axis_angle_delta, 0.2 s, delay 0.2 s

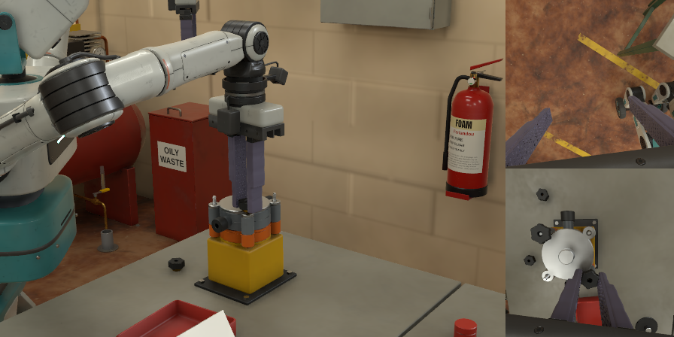R 481 -182 167, 0 0 -100, 66 -75 0, 26. L 351 445 296, 0 0 -100, 0 -100 0, 128. Camera 484 -1299 572, 1 95 -30, 100 -1 -2

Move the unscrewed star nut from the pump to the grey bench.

right position: 0.0 0.0 0.0; rotation: 0.00 0.00 1.00 53.4; gripper: 0.0
left position: 0.0 0.0 0.0
